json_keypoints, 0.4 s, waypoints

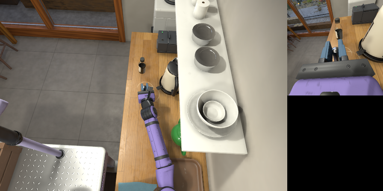R 556 640 177, -17 97 -15, 99 17 0, 19. Camera 556 121 1116, 0 44 -90, 100 5 2
{"arm": {"points": [575.8, 523.2, 194.9, 536.4, 636.8, 176.5, 575.2, 643.4, 176.7]}}

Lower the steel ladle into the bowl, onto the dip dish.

{"arm": {"points": [582.0, 500.1, 339.8, 569.5, 618.8, 323.5, 589.6, 619.2, 323.6]}}
